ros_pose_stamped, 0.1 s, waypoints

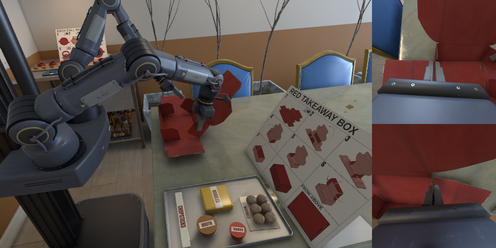R 561 7 65, -23 6 -97, 11 -99 -8, 2. L 519 264 102, 64 -17 -75, -11 -99 13, 5. Base. Camera 421 -770 571, 9 85 -52, 99 -14 -5
right_pose: {position: {x: 0.5611, y: 0.0069, z: 0.0654}, orientation: {x: -0.991, y: -0.061, z: 0.112, w: 0.035}}
right_gripper: {position: 0.0023}
left_pose: {position: {x: 0.5192, y: 0.2638, z: 0.1016}, orientation: {x: 0.935, y: -0.030, z: 0.345, w: 0.080}}
left_gripper: {position: 0.0048}
base: {forward: 0.0000, left: 0.0000, turn_left: 0.000}

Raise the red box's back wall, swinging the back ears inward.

right_pose: {position: {x: 0.5589, y: 0.0068, z: 0.0652}, orientation: {x: -0.994, y: -0.055, z: 0.089, w: 0.034}}
right_gripper: {position: 0.0000}
left_pose: {position: {x: 0.5141, y: 0.2758, z: 0.1102}, orientation: {x: 0.938, y: -0.023, z: 0.332, w: 0.096}}
left_gripper: {position: 0.0003}
base: {forward: -0.0002, left: -0.0005, turn_left: -0.001}
